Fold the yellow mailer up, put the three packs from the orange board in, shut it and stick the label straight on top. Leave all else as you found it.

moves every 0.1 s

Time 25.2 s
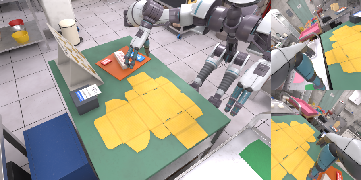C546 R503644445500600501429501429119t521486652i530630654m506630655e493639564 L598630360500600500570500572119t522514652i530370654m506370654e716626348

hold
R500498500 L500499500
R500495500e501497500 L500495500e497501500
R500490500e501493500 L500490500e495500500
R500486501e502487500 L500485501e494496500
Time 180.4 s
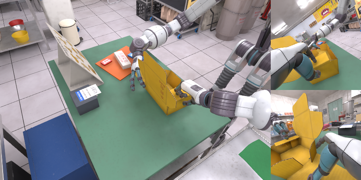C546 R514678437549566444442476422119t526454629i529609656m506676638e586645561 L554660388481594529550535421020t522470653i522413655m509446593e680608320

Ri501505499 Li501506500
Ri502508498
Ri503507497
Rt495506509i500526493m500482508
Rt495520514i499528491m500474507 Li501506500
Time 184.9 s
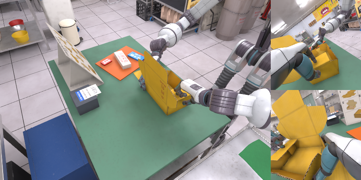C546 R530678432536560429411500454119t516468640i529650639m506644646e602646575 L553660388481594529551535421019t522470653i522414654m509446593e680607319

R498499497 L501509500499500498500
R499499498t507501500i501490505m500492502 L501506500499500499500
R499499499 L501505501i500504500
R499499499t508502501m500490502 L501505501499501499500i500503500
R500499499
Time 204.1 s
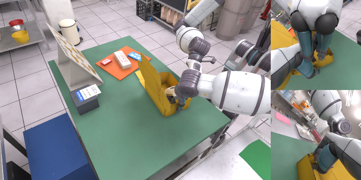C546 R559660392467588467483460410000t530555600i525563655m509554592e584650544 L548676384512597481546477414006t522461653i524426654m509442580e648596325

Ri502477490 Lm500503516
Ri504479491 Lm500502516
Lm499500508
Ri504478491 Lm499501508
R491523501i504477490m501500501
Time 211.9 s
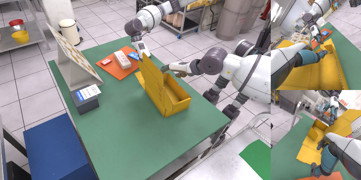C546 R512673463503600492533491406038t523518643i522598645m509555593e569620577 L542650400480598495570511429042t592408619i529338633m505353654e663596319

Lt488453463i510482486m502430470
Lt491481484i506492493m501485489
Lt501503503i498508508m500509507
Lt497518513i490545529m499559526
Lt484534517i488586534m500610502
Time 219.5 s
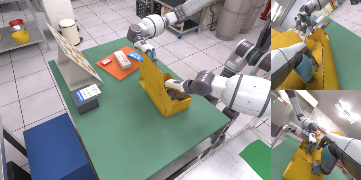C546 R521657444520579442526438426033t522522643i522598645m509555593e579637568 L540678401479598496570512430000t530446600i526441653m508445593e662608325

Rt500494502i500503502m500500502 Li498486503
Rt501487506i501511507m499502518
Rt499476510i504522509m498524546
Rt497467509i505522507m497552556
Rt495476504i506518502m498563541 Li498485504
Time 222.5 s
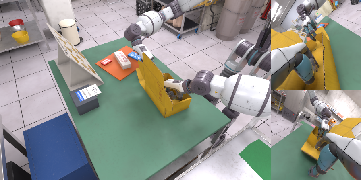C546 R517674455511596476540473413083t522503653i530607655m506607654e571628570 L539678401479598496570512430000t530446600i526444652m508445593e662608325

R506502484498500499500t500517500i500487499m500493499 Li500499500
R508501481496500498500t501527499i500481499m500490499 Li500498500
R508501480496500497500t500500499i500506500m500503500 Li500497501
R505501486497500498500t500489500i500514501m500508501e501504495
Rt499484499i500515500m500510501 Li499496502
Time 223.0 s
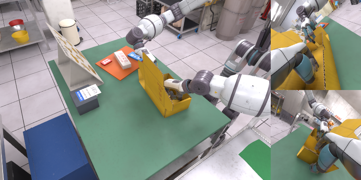C546 R521674446514595471540468414071t522512654i530603655m506605654e572631566 L539678401479598496570512430000t530446600i526443652m508445593e662608325

Rt499492499i500507499m500506500 Li500502499
R499502498t500497499 Li500499500
Rt500502500i500502500 Li500502499
Rt500504500 Li501505498
R499503499i500499500 Li500501500
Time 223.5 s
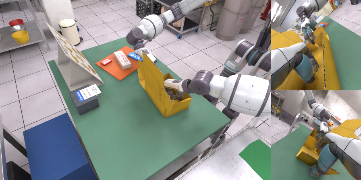C546 R521674446514594470540467414082t521507653i530610654m506610654e572631566 L539678402479598496570513430000t530446600i527444652m508445593e661608325

R500504499t500503500i500499500m500501500 Li501507497
R500505498t500506500i500496500m500499500 Li501504499
Rt500509501i500495501m500497500 Li501506498
Rt500507501 Li501507497
Ri500497500m500497500 Li502509496
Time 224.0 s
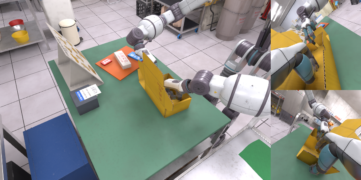C546 R521675446514594470539467414073t521512653i530604655m506607654e572631566 L539678402479598496570513430000t530446600i527445651m508445593e661608326

Rt500503500i500499500m500499500
Rt500502500i500501500 Li502510495
Ri500501500
Rm500499500 Li500504498
Rt500497500i500502500m500501500
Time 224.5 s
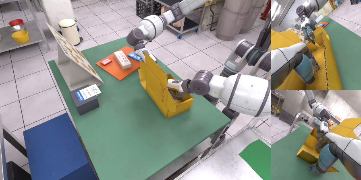C546 R522675446514594470540467414071t521513653i530604655m506606654e572632566 L540679402480598496570511430000t530447600i529455647m508445593e661609326

hold
Rt500497500m500501500 Li500499501
Rt500498500
hold
R500502499501500500500
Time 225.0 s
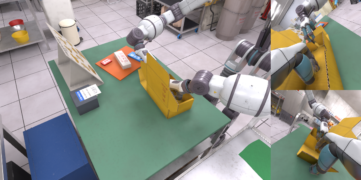C546 R521675446514594470540467414075t521511653i530606655m506607654e572632566 L540679401481598495570511430000t530447600i529456646m508445593e661608326

R502502497502499501500t500498500i500502500m500501500 Li499497502
R504502495504498501500t500496500i500503500m500502500 Li499496502
R503503493505499502500i500504500m500503500 Lt500498499
R502502493505500503500m500503500 Li498495503
R502498493506500503500t500498499i500502499 Li498493504
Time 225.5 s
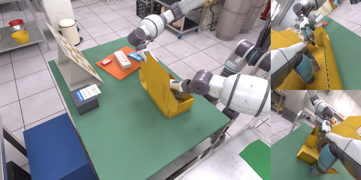C546 R523675444511597477542475413082t521507653i530609655m506609654e570630565 L540679401481598495570510429000t530447600i529456646m508445593e661608326

R503493492507500503500m500502500 Li498492504
R503487489508500504500
R504486489508500504500t501500500 Li497491505
R504487489508500504500t501500501i500501500
R504490489509500504500t501501501
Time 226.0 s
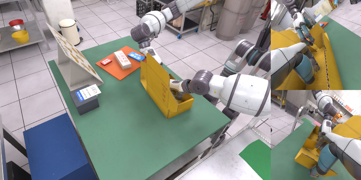C546 R525668440504600491543491410086t521503653i530610654m506610654e565627562 L540679401481598495570510429000t530447600i529455646m508445593e661608326

R504492489509500504500t501503501 Li497490505
R503493489507500503500 Li497490505
R503492490t500504500 Li497489505
R503491492499500499500t500503500i500497500m500499500
R501491494494500496500t500507500i500494500m500498500 Li496488506
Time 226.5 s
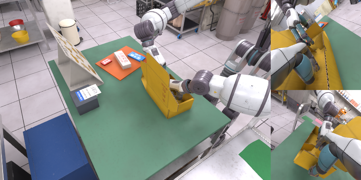C546 R527663436501600497543497410084t521505653i530608654m506610654e560625557 L540679401481598495570510429000t530446600i529455646m508445593e661608326

R500492496491500495500t500509500i500493500m500497500 Li496487506
R499493497491500495500t500501500i500503500m500501500
R499493497490500494500
R500490495486500492500 Li496487506
R500488495484500491500
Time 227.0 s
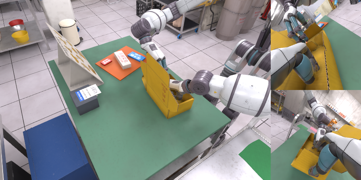C546 R528657433511596476542474413085t521504653i530610654m506610654e564628560 L540679401481598495570510429000t530446600i529455646m508445593e661608326

R501488495483500491500
R501490495483500491500t500503500
R501492493484500491500 Li496486507
R502492492484500491500
R503493490483500491500t500503500
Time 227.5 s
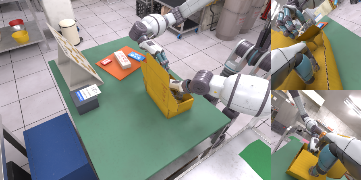C546 R530650430523584451536446424084t521505653i530610654m506610654e573636559 L540679401481598495570510429000t530446600i529455646m508445593e661608325

R504496488483500491500
R505497486484500491500t501503500
R504499487487500493500e514517486 Li496486506
R501501492493500496500t501502501
R497503500 Li496485507
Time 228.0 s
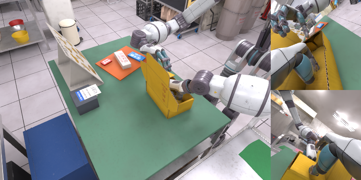C546 R533646424532567433529426440081t522508653i530610654m506610654e580645553 L540679401481598495570510429000t530446600i529454646m508445593e661608325

R493505510503500501500
R489508518507500503500t500499500
R487510521509500504500t500497500
R486513521510500504500t500496500
R487515519510500504500t500496500 Li496484507
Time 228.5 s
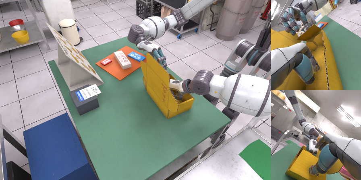C546 R528651435527577443533437430082t521508654i530610654m506610654e577639560 L540679401481598495570510429000t530446600i528454647m508445593e661608325

R488518517510500505500t501497499
R490523515511499505500t500497499
R491522513510499505500 Li495483507
R493513507t500500501
Rt500501500 Li495482507
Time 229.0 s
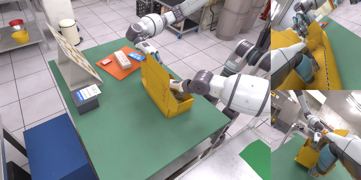C546 R524659442522586455538450422085t521505653i530610654m506610654e574634565 L540679401481598495570510429000t530446600i529454647m508445593e661608325

Rt500502500
hold
R498504499499500499500t500497500i500503500m500503500
R497508500495500497500t500494500i500506500m500506500 L503518497501498501500i495483508
R497512502491500495500t500494500 L504518496501497502500i495484507
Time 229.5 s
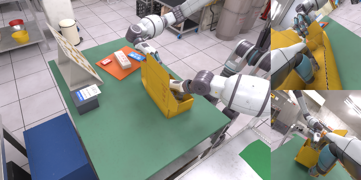C546 R524660442524583450537445425091t521502653i530614654m506614654e575636564 L541679401480598496571512431000t530445600i528452647m508445593e662608325

R497513503490500494500 L506518495502497503500
R496511503490500494500e510511494 L506519495502496503500i496486506
R496508502490500495500 L506519495502496502500
R498507499491500495500 L506519495502496502500i496488505
R502507493491500494500 L506519495502497502500i497490504
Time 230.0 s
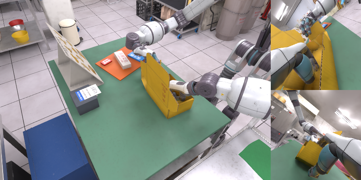C546 R524664443531570436531429437095t521500653i530616654m506616654e581642561 L542678400475597499574518436000t530445600i527446650m508445593e668611325

R503504489492500495500 L505520495501497501500
R504502488494499496500 Li498496502
R503499489496500498500 L502520497i497494503
R502495491497500498500 Li499499501
R502491493
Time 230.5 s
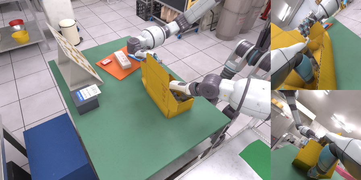C546 R526662437534562429527422444096t521499653i530616654m506616654e584647555 L543678399473596500575520437000t530445600i527445651m508445593e671612325

R502490492499500499500 Li499500500
R502491491499500499500 Li499501500
R503491490498500499500
R503492489 L502520497i500502499
R504494489
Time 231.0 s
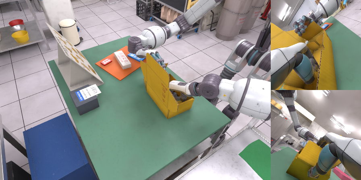C546 R529656433535560428527420446097t521499653i530616654m506616654e584647553 L543678399473596500575521437000t530446600i527446651m508445593e671613325

R504495489e498500498
R504497489t500502500e498500498
R503498488t500503501e499501496
R504498488e500502495 Li500502499
R503498489
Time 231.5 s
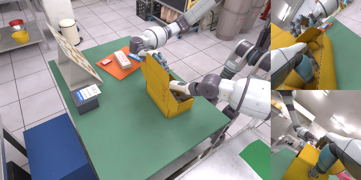C546 R531654427535560428527420446097t521498653i530616654m506616654e584648552 L543678399473596500575521437000t530445600i527447651m508445593e671613325

Rt500504500 Li500503499
hold
R499502499 Li500504498
hold
R498503500498500498500t500502500i500496500m500497500
R496504503494500496500t500501500i500492500m500493500
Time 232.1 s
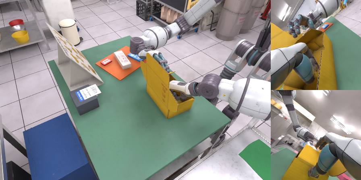C546 R531654427535559428526420447094t521500653i530615654m506615654e584648551 L543678399473596500575521437000t530446600i527447650m508445593e671613325

R495506506492500495500i500489500m500490500
R495507505493500496500i500489500m500489500
R496506503496500498500i500489500m500489500 Li501504498
R497505500i500489500m500489500 Li501505498
R499505499502499500500i500489500m500498500
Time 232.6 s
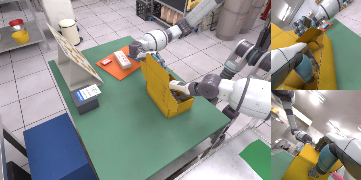C546 R530655430538550422522414455079t521500653i530598654m506601655e587651548 L543678399473596500575521437000t530445600i527447650m508445593e671613325

R499506498504499501500i500493501m500501500
R500507497505500502500t501513501i500496499m500498499 Li501505497
R500507496506500503500t501526501i500489498m500493499
R500506496508500504500t502537499i500480496m500489498
R501506495510500505500t502534498m500488498
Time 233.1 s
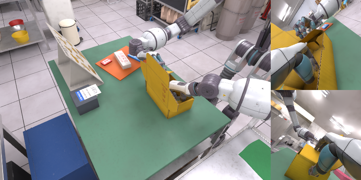C546 R530657430535560428527420446074t521505653i530597655m506601655e584648551 L542678400473596500575521437000t530445600i527448650m508445593e671613325

R501505493512500506500t502533497i500477495m500487497e487487511 Li501506498
R502505493512500507500 Li501506497
R502505493512500507500 Li501507497
R502505493513500507500
R501505493514500507500 Li501506497
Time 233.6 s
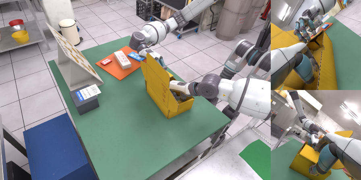C546 R530661429526580446535440428065t521509653i530592654m506596654e577640557 L542678399473596499575520437000t530446600i527449650m508445593e671613325

R501506494514500507500
R501506494514500507500
R501506495513500507500
R500506495513500507500
R500506496512500507500t503532496i499477495m500486498
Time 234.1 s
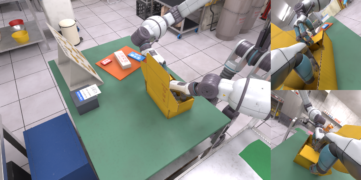C546 R531664428515594470541466415059t521513653i530590654m506594653e568633557 L542678400473596499575520437000t530446600i527449650m508445593e671613325

R499508497511500506500
R499511498512500506500 Li501506497
R498513499512500505500t502533495
R498514499
hold
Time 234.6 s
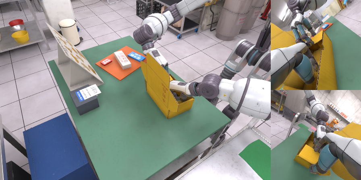C546 R531663427509597480544477413059t522512654i529588654m506593653e564630555 L543678399473596499575521437000t530446600i527448650m508445593e671613325

R497515500507501503500
hold
hold
R497513501504501500500t501533495i500481496m500488498
R497510502500501498500t501530496i500482497 Li501508496
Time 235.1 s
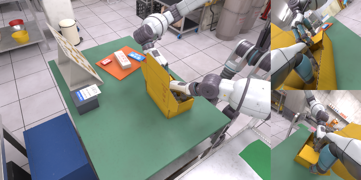C546 R531663428510597478543476413058t522512654i530588654m506593653e565630556 L543678399473596500575521437000t530446600i527448650m508445593e671613325

R497507503495501496500t501527497i500483497m500489499
R497503502490500494500t501525497i500484497 Li501509496
R498500500486500492500t502522497i500486496 Li498505497
R500499496485500492500t501517498i500494498 Li499501499
R501498494487500493500t500503500i500496501m500494500e514512499 Li501504498
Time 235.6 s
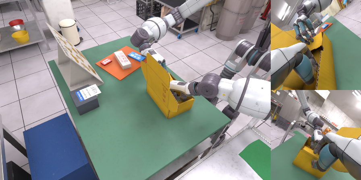C546 R531662428521588458539453421028t522531652i530576651m506583653e572637557 L543678400474597499575519437000t530447600i529454647m508445593e671613325

R500500495490501494500t499497501i500499502m500497501 Li501502500
R500502496t499497501i500499502
R500503498498500499500t499500500i500499501m500498501
Rt500501500
R499505498t500501500i501500500m500499500 Li500500501
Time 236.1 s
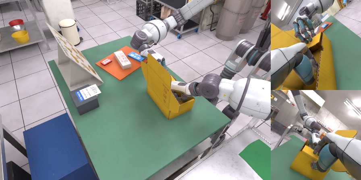C546 R532660427524583449537444426031t521525653i530575654m506579654e575639557 L543678399475597499576519437000t529448601i529455647m508445593e671612325

Ri500501500 Lt500498499i499499501
Rt500499500m500501500 Li499498501
R499505498503500500500t499500500 Li498496502
R499506497506500502500t500501500i500499500m500500501 Li497495502
R499506495510500505500i500499500m500499500 Li497493502
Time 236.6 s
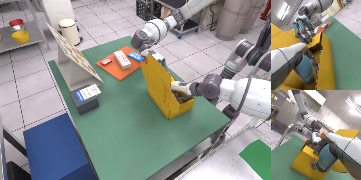C546 R532661426524584452537446424033t521524653i530575654m506579654e573638557 L544678399475597499576519437000t529449601i528453649m508445593e671612324

R499506494514500507500m500499500
R499508494517500508500 Li496491503
R500511494518500509500 Li495491503
R500511494515500508500 Li495492502
R500510495512500506500 Li495492502
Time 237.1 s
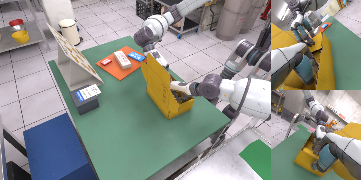C546 R532664425510597479543477413032t521524653i530574654m506578654e564630554 L544678399474597499575519437000t529449601i527447651m508445593e671612324

R499508497507500503500 Li495491502
R498506498503500501500t501502500 Li495490502
Rt501503500 Li494490503
Li494489503
Rt500505500i500502501 Li494488503
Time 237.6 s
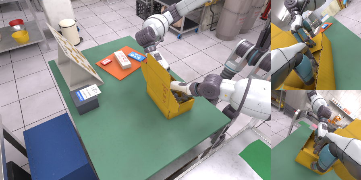C546 R533666425507599486543484411032t521524653i530575654m506578654e562629553 L544678399474597499575520437000t529448601i527447651m508445593e671612324

R497505499501499500500t500503500m500497500 Li494489503
R496507498503500501500m500495500 Li493486504
R495510497504500502500 Li493485504
R495511498504500502500t500510499i500495499m500499500
R495510498505500502500t501522496i500487496m500497498 Lt500498499
